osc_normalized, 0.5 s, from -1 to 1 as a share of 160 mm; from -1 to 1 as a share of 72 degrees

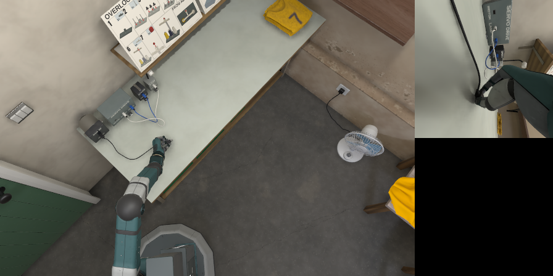R -86 -670 15, -53 -39 -75, 43 -89 16, 2, tips 14 35 124, 16 60 125, 7 44 69. Base. Camera -287 -170 1583, -1 -31 -95, -100 8 -2

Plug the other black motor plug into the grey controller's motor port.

[0.035, 0.030, -0.002, -0.077, 0.142, 0.070, 1.00, 0.000, 0.000, 0.000, 0.000, 0.000, 0.000, 0.000, 0.000, 0.000, 0.000, 0.000, 0.000]
